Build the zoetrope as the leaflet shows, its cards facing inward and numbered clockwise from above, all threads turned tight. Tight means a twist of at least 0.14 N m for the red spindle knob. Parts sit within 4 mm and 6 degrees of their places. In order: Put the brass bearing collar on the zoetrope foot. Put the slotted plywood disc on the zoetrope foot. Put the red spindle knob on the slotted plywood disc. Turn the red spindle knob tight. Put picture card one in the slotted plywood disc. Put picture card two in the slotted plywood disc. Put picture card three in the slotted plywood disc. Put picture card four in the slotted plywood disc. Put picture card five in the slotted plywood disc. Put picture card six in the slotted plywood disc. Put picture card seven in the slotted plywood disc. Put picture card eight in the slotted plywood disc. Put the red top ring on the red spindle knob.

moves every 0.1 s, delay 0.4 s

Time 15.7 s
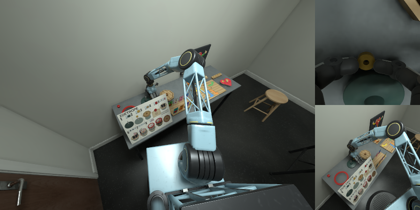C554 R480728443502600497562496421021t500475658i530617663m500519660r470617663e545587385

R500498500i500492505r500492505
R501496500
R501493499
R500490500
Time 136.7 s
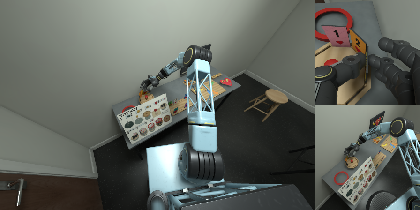C554 R463697441423558472465499594000t500488676i530526678m500509677r470525678e549579381

hold
hold
hold
hold
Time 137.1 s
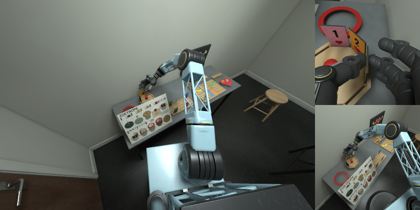C554 R460697440429558460450499587000t500488676i530526678m500509677r470525678e544584384

Rt500501499m500499499
Rt500501500m500499500
Rt500499500i500501500m500500499r500501500
Rt500499500m500500499
Rt500499500i500502500r500502500
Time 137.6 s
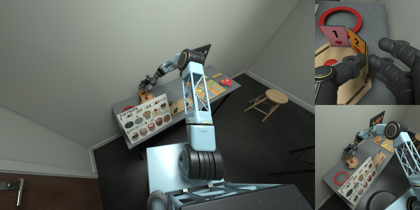C554 R460697440429558460450499587000t500488676i530526678m500509677r470525678e543585384

Rt500499500i500502500m500501500r500502500
Rt500494500i500505500m500505500r500505500
Rt500488500i500506500m500512501r500506500
Rt500488500i500504500r500504500
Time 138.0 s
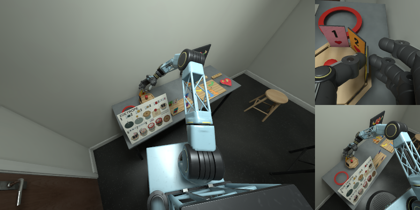C554 R460697440429558460450499587002t500486676i530527678m500511677r470527678e543585384

Rt500492500i500501500r500501500
Ri500498500r500499500
Ri500497500r500498500
R500494500i500497500r500497500
R500484500i500497500r500497500
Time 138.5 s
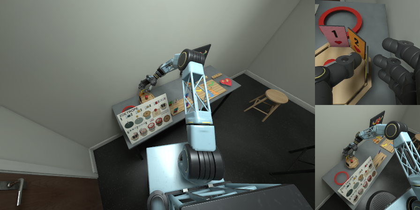C554 R460697440429558460450499587022t500476676i530532678m500521678r470532678e543585384

R502473501i500497500r500497500
R505467501i500497500r500497500e499478492
R512468501i500497500r500497500
R520473500i500497500r500497500
